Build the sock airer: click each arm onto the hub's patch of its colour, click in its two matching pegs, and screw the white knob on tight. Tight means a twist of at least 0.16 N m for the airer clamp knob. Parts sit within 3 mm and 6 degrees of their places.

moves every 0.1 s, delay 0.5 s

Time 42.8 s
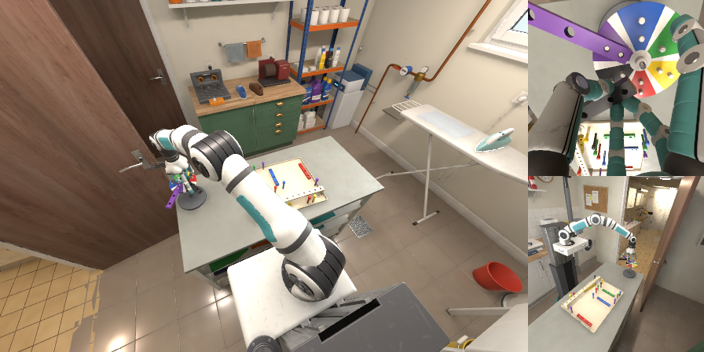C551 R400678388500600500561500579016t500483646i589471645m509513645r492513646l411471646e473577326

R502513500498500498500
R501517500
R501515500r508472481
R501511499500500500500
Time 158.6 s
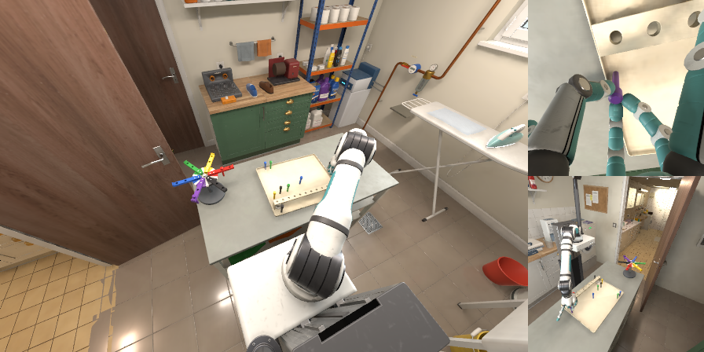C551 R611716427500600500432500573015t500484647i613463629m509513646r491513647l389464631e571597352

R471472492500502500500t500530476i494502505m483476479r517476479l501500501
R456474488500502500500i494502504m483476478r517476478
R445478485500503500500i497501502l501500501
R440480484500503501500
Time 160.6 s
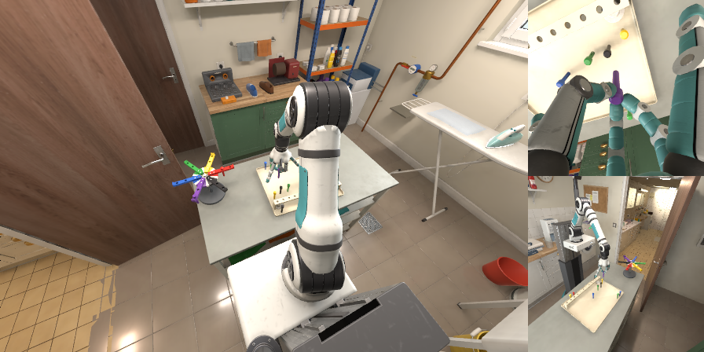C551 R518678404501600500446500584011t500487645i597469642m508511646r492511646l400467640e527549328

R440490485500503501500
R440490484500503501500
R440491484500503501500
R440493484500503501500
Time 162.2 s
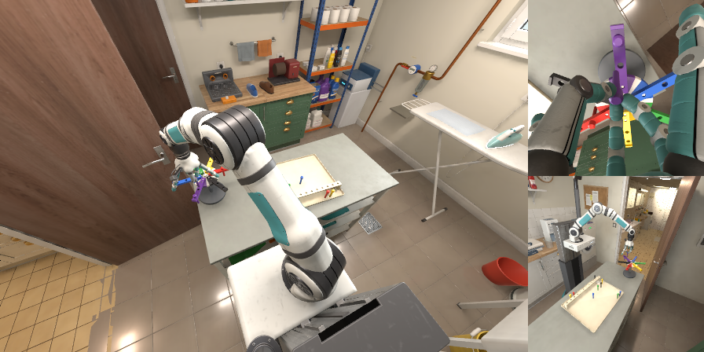C551 R418665380501600500461500592011t500487645i597469642m508511646r492511646l400467640e487557318

hold
hold
R503499500
R504499500
hold
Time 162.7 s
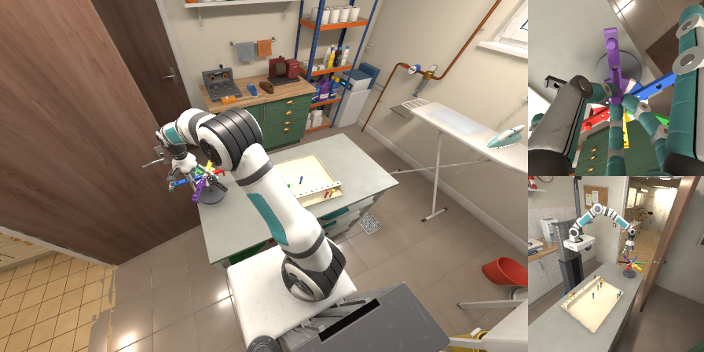C551 R416665379500600500461500592011t500487645i597469642m508511646r492511646l400467640e485558318

hold
R501499499
R501502499
R502511499501500500500
R502517499
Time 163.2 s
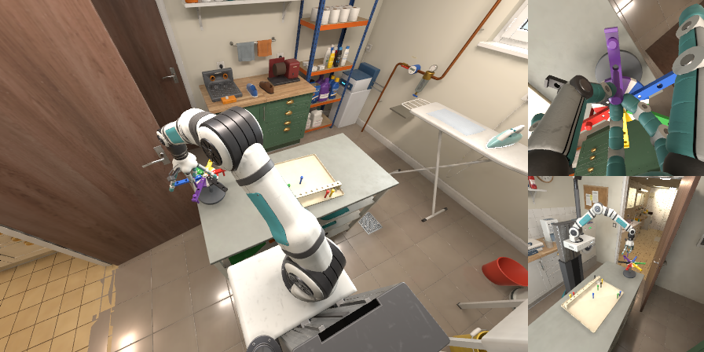C551 R417665379500600500461500592011t500487645i597469642m508511646r492511646l400467640e485557318

R502515499
R501509499
R502504499
hold
hold
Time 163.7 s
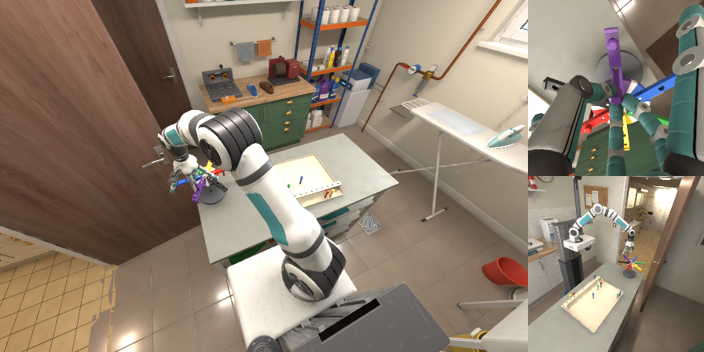C551 R417669379500600501461499592011t500487645i597469642m508511646r492511646l400467640e485558318

hold
R501507499
R501516499
R501522500
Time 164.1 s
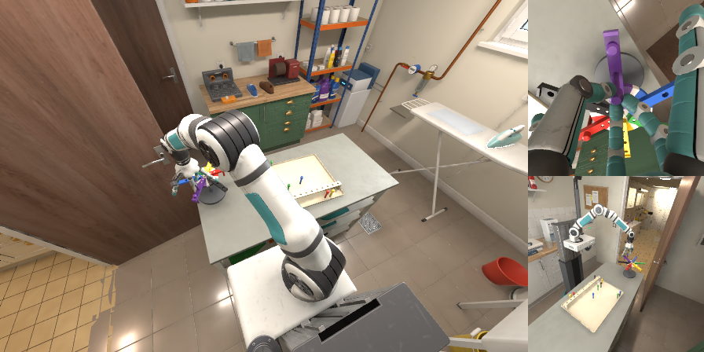C551 R417673379500600501461499592011t500487645i597469642m508511646r492511646l400467640e484560319

R501522500t500529477i499500500m482475477r517475477l501501500
R502520499
R502516499i499500500l502501501
R502513499i497501501l505502503
R503510499i496501502m483476478l506502504
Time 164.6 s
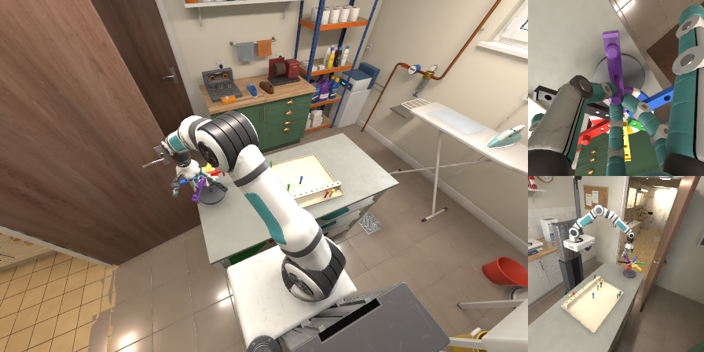C551 R416676379500600501461499592011t500487645i597469642m508511646r492511646l400467640e482561320

R502510499
R502510499t500530475i496501502m483476479r517476479
hold
Rl499500499
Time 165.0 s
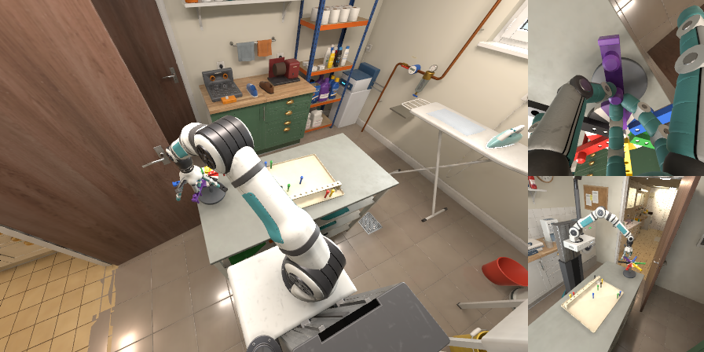C551 R417685379500600501461499592011t500487645i595469642m508511645r492511645l402468640e480565322

Rt500524483m487481485r513481485l499500499
R502507499t500509495i501500500m495493496r505493496
R502503499t500499500m500500501r500500501l500500501
R502501499m500501500r500501500
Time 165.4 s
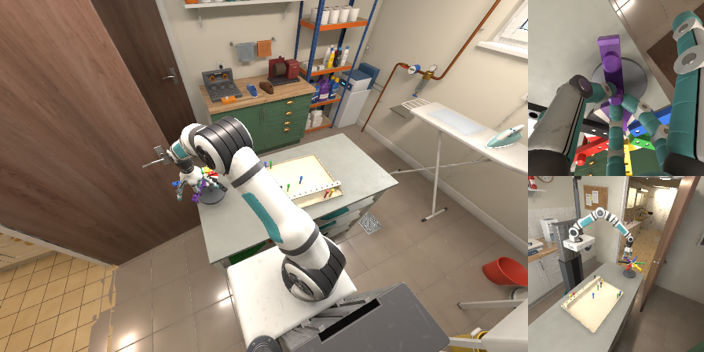C551 R416686380499600502461498592011t500487645i590470645m508511645r492511645l407470644e479566323

R502499499m500501500l501500501
R502498498t500500499m501501499r500501499l501500500
R502496498t500498499m502502499r499502499l498499499
R503487499t500494500i507498496m504505500r496506500l495498497
R508477499500498500500t500493501i514495491m505506500r495507500l489496493
R525473497500491500500t500495502i516495489m503505501r496505501l484495488
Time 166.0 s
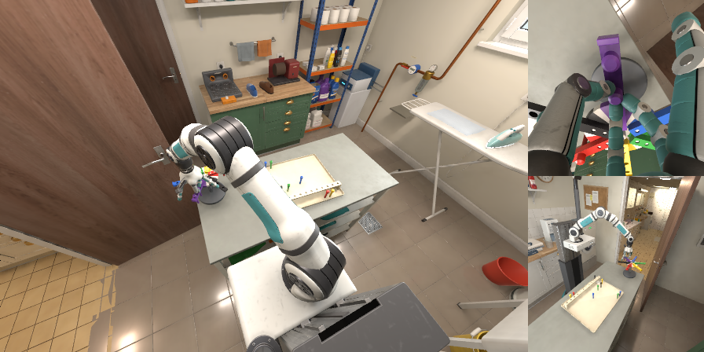C551 R416685379500600502461499592014t500484645i591470645m509512646r491512646l406470644e480565323

R544476496500483500500t500499501i517495487m501501501r499501501l483494486
R558486496500477500500t500504499i510497492m498497499r502497499l488496490
R565498495500474500500t500500501i507498494m500500501r500500501l491497492
R566508495500473499500t500501500m500499500r500499500
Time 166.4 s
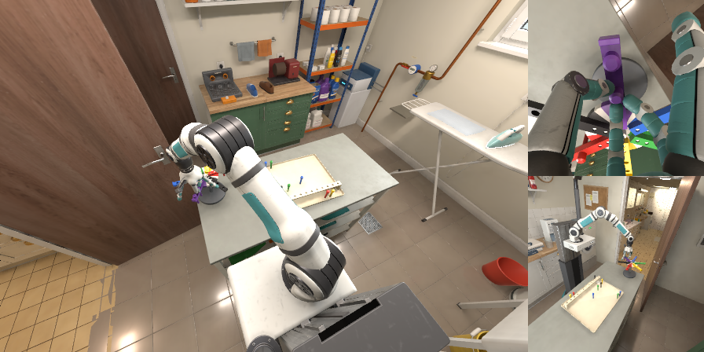C551 R417683379500600501461499592020t500482644i592470644m511515645r490515645l407470645e481564322

R565514495500474499500t500508496i498501502m496494497r504494497l498499498
R564519494499474499500t500500501i500500499m500500501r500499500l496499496
R563521494499474499500t500498501m500501501
R563522495500474499500i502499498
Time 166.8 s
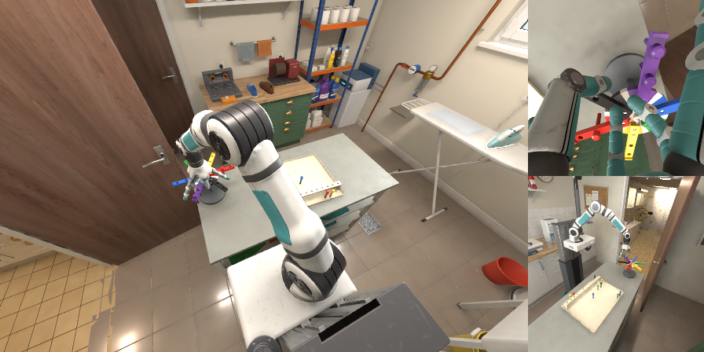C551 R433674378499600502441498581028t500479646i610464631m513518646r487518646l393465635e492552318

R563523495500475499500l497499498
R563523495500475499500i500499500
R562524495500475499500i500500501l497499497
R562525495500475499500
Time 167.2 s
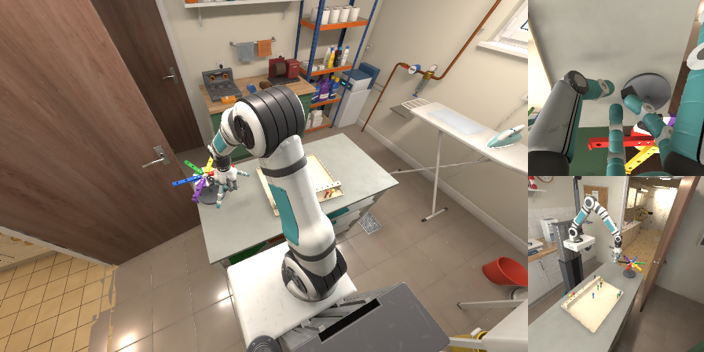C551 R461680376499600501414499551019t500484644i611464631m511515645r489515645l391464633e504546316

R561526495500475499500
R558524495500476500500
R553522495500478500500
R540517496501484499500
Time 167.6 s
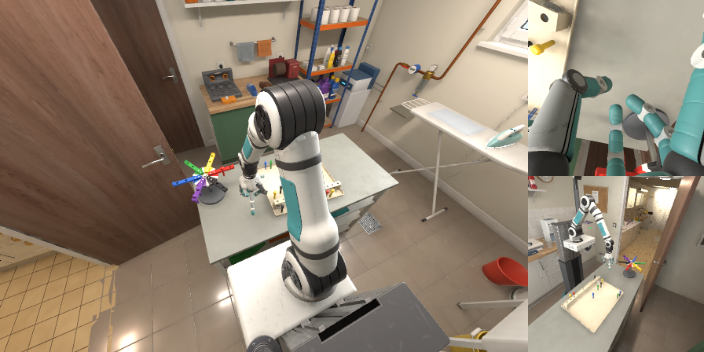C551 R488691374499600500401499516026t500479646i613463629m512517646r487517646l389464631e513545319

R526511498501490499500
R512504499500495499500
R504501499500498499500
hold
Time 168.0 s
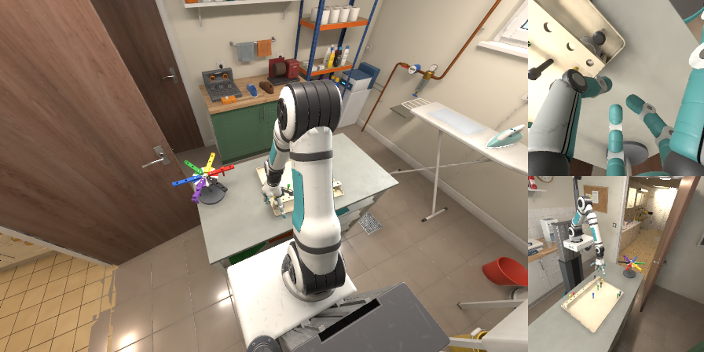C551 R514702371499600500402499479026t500479646i613463629m512517647r487517646l387464629e523548327

hold
R500499500
hold
R500499500
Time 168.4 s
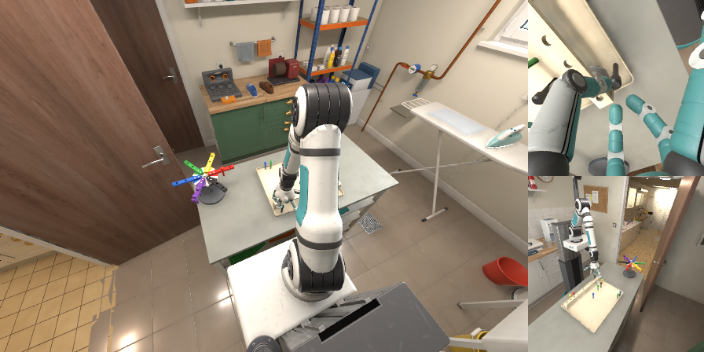C551 R526707370499600500407499462026t500479646i613463629m512517647r487517646l387464629e529550331

R499499500
hold
hold
hold
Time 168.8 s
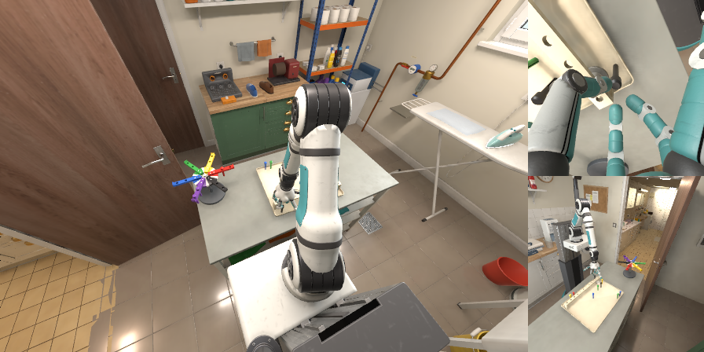C551 R526707370500600500408500461026t500479646i613463629m512517647r487517646l387464629e529551331

R501509499
R501517499t500501500m499499500r500500501
R501519499t500504500m497496500r502497500
R501515499r503497500
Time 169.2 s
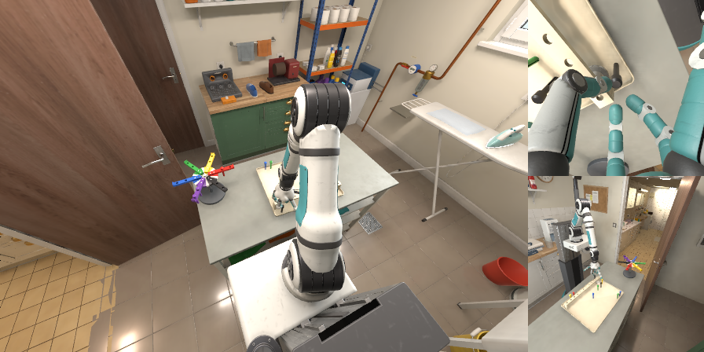C551 R526707371500600500408500461026t500479646i613463629m512517647r487517646l387464629e528551331

R501508499t500504500m497496500r503496500
Rt500503499m498497499r502498499
Rt500512493i496501504m493491494r507491494l504501503
Rt500500501i500500501m500499500r501498500l500500499
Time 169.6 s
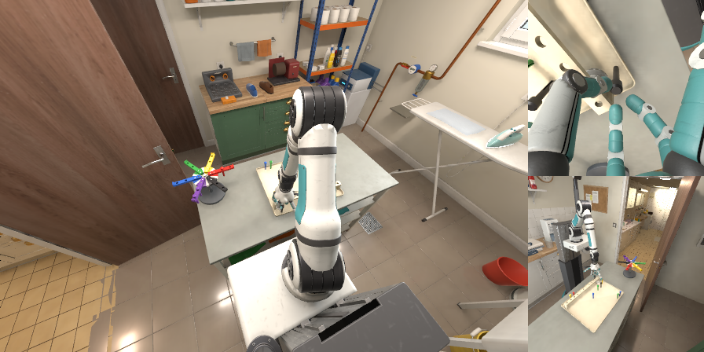C551 R526712371500600500408500462026t500479646i613463629m512517647r487517647l387464629e528553334

R500500499t500504498i498501502m497495497r502496498l501500501
R500498499t500511494i497501502m494490494r506492495l503501503
R501489499t500521486i495502504m489484488r511486489
R500478499t500523484i494502505m488483486r512484487l506502505
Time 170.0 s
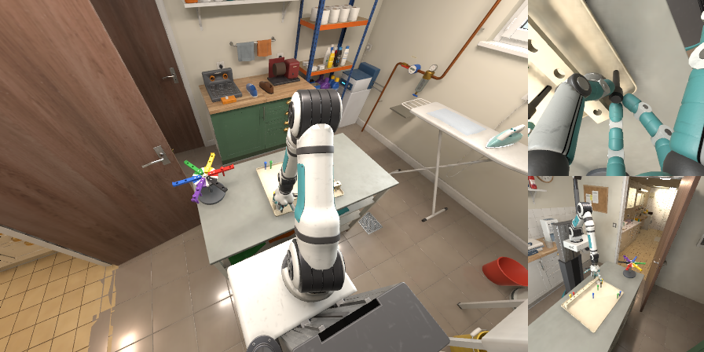C551 R526715370500600500408500462017t500484646i613463629m509513647r490513646l387464629e528556338

R497466499i496501503m488483487l506502505
R491457500i497501502l506502505
R478451503500498500500t500523484m487482486r512483487l506502504
R465450504t500526481m486480483r514481484l506502504
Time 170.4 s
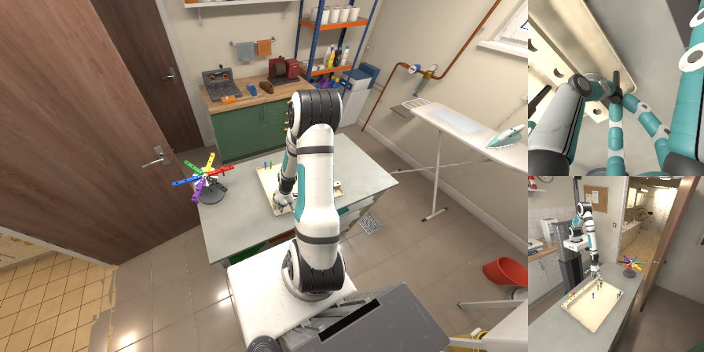C551 R526715370500600500408500462013t500485646i608465634m508511646r491511645l390464632e528556337

R455455506499497500500t500528478i502499499m484477481r516478481l506502504
R450461507499496501500t500529476m484476479r516477480l507502504
R446466508500496501500
R444470508500497501500t500529477
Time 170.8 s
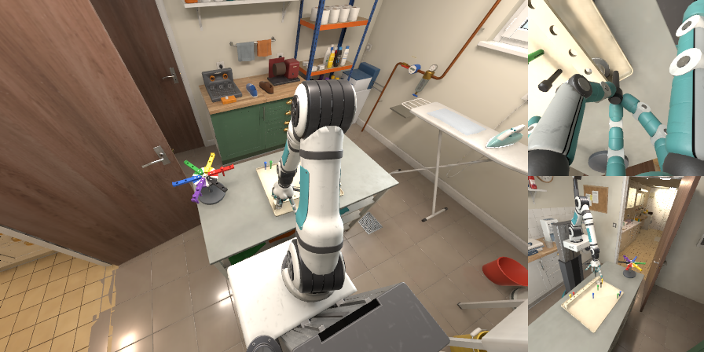C551 R523699371500600500408500461012t500486645i599468641m508511645r492511645l397466637e527547326

R442474508500496501500l504501502
R441477508499496501500
R440481508499496500500i499500500l504501502
R440484509500496501500
